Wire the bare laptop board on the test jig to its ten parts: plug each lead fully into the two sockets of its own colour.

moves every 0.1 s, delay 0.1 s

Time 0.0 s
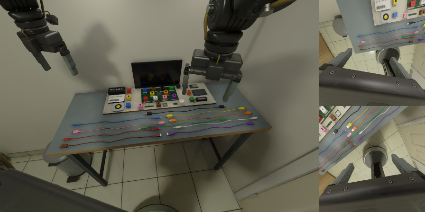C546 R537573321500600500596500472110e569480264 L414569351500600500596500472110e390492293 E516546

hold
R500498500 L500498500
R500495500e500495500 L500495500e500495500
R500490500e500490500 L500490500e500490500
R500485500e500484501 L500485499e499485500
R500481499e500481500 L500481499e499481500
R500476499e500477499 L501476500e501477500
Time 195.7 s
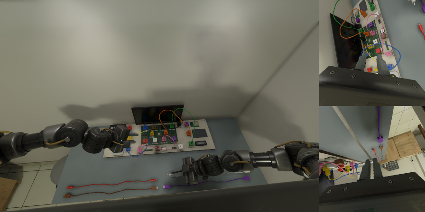C553 R516692280421561495498489401010e626618276 L472663315553576537458562433029e372603279 E495552

R455471526472525500500 L490510481519534509500
R452475528471527501500e468511521 L490509481521534508500
R452479528470528501500 L489509481521533507500
R450480528470529500500 L489509480522533507500
R449479529471530500500 L489509479523534507500
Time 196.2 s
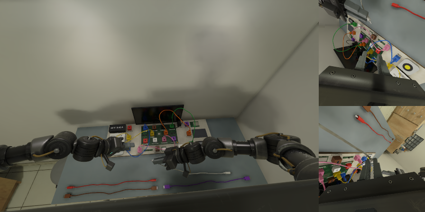C553 R493679294419559502458444428010e613623286 L467667305562573530426567492029e364602268 E495552

R449479530473530501500 L490510478524534506500
R452478530474529501500 L489510479525533505500
R461474530474528502500 L489511478526533505500
R480473529476528503500 L488511478526532504500
R513483521476528504500 L488511476527532504500e491493485
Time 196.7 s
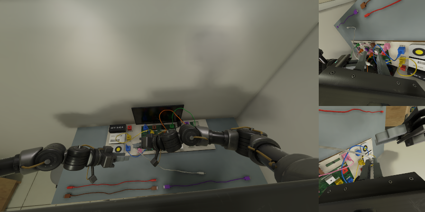C553 R471667309422560514438422488010e591628294 L461672295570568521436548560029e359601258 E495552

R545496510476527504500 L488511474528531503500e492493486
R563507504475526504500 L488511474526529502500
R565511502474526504500 L489511475523525502500
R562515503472527503500 L489509480519520501500
R560518504469529502500 L491508483515515500500
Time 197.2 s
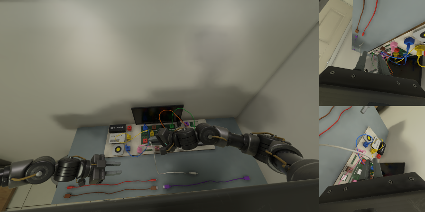C553 R494667314427564523453427550010e605627287 L454678282576563514474510596029e354598251 E495552

R558520505468529502500e538482487 L494505491508508500500
R558523505467529501500e534480490 L498502496503503500500
R557527507467528501500
R553531507468527500500
R544536508472524500500
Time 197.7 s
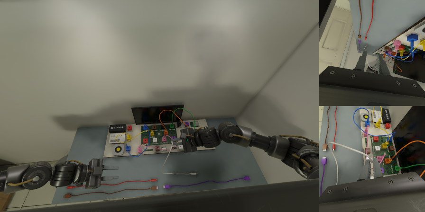C553 R523679316435574519493469595010e624618279 L452680279578561512485500599029e354598249 E495552

R533537509478520499500
R520534508484513499500
R511526507490508499500
R504515505496504500500
R502507502499502500500
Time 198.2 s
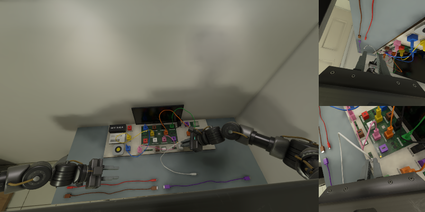C553 R536695320440579512519500598010e626618277 L453680279578562512485500599029e354598248 E495552

R500501500
hold
hold
hold
R500503500
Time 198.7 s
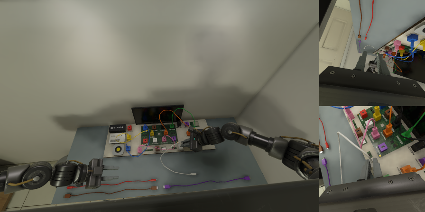C553 R537696320440579512519500598010e625619277 L453680279578562512485500599029e354598249 E495552

R500506500499500500500
R500507499
R500505500
R500506500
R500506500500500499500
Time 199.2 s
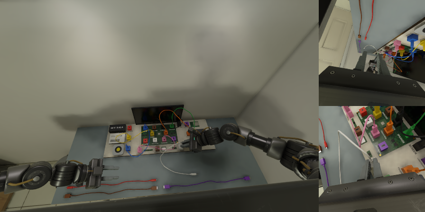C553 R536698320440579511519501598010e624620277 L453680279578562512485500599029e354598249 E495552

R501506499
hold
hold
hold
R500503500
R500505500500500499500
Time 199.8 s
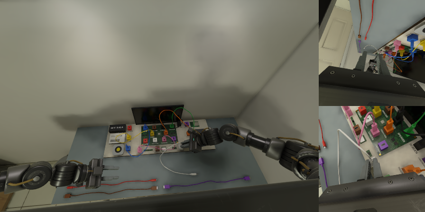C553 R537699320440580511519500598010e624620277 L453680279578561512485500599029e354598249 E495552

R500507500
R500508500
R500510500499500498500
R500512500
R500511500
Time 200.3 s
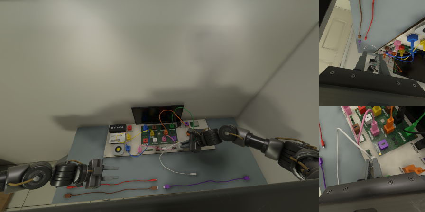C553 R537701321441580511519500598010e623621277 L453680279578561512485500599029e354598249 E495552

hold
hold
hold
R500505500500501499500
R500501500500501500500
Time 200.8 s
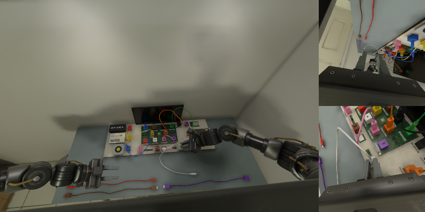C553 R537702321441580511519500598010e622621278 L453680279578561512485500599029e354598249 E495552

R500500500500500501500
R500499500
R500499500500500500500
hold
hold
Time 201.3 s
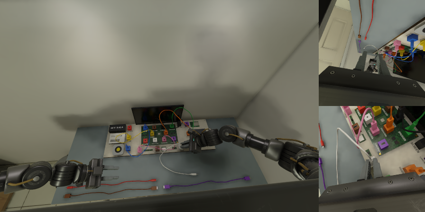C553 R537701320440579512520500598010e623621276 L452680279578562512485500599029e354598249 E495552

hold
R500499500500500500520
hold
hold
hold
hold
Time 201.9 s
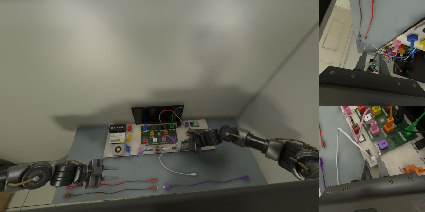C553 R537701320440579512520500598030e623621276 L453680279578562512485500599029e354598249 E495552

hold
R501499500 L502500500
R507489498 L513501501500501500500
R514477497 L527503501
R519466495500503500500 L540504502500501500500
R519458494500507500500 L549505502500502500500
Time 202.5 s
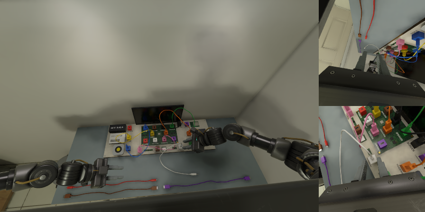C553 R540695319440579512520500598030e627619275 L460681279578561511486500599029e356601251 E495552

R515455492500514500500 L555506503500503500500
R509456491499521499500e523480487 L558507503500503500500
R503457490499526499500e517485490 L559507502500503500500
R499457490499528499500 L558508502500503500500
R498462490500524499500 L557509503500503501500e547526526
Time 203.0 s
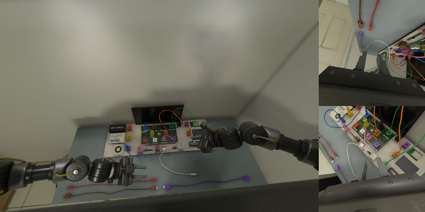C553 R545672315449580530551500586030e639608270 L488684280579561507491500600029e373617263 E495552

R497467491500520499500 L558510503500503501500e550523525
R496475493499514500500 L559511503500503500500e553522523
R497484495500508500500 L558513502500503500500
R499492498500503500500 L557514503500503500500
R499497499500501500500 L556516502500503500500
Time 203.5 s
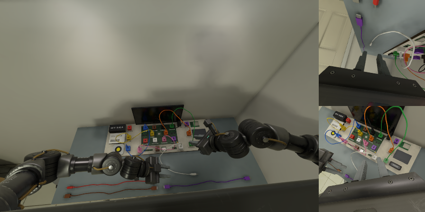C553 R544659311459581542572500570030e638606274 L518690281579561503496500600029e399629274 E495552

L551518502
L543519501500502500500
L530519501
L518517501
L508511501
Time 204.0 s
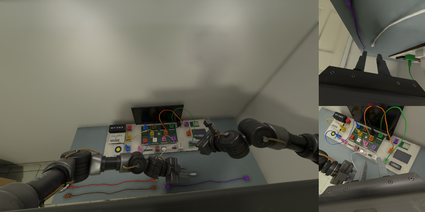C553 R544659311459581543572500569030e637606275 L539699282579561500500501600029e423636277 E495552

L503504500
hold
hold
hold
L506507500501500500491
L513514500
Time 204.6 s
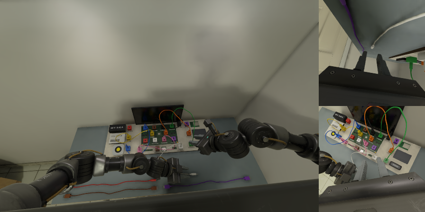C553 R544659311459581543572500569030e637606275 L541701282579561500500500600029e427637276 E495552

L518518500500501500500
L518517501
L516514501
R500500500 L512511500
L508507500
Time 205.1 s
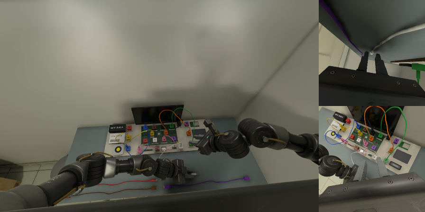C553 R544659311459581542572500569030e637606275 L549709282579561500500500600020e437638274 E495552

L505504500
L500501500
hold
hold
hold
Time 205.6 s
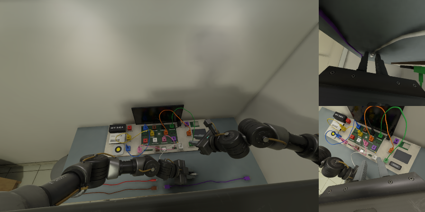C553 R544659311459581543572500569030e637606275 L550710282579561500500500600020e440639274 E495552

hold
L502500501
L504501501
hold
hold
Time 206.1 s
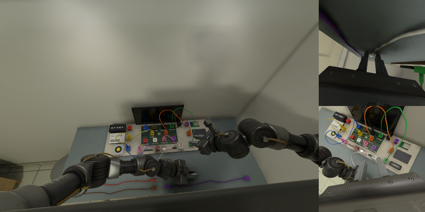C553 R544659311459581543572500569030e638606275 L551710282579561500500500600020e441639274 E495552

hold
hold
hold
L501500500500500500480
hold
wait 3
